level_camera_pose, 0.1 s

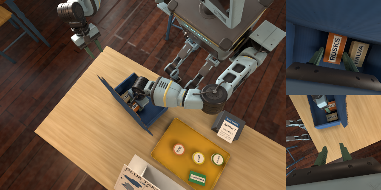R -240 687 456, 20 95 -22, -73 0 -68, 40. L -59 919 260, -16 98 -14, -68 -1 73, 62. Base. Camera 946, -2 94 33, 100 2 0
R440672364520595478427500432040 L485730315484598486432499573062 B500500500

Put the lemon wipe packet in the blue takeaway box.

L485730315484598486432499573068
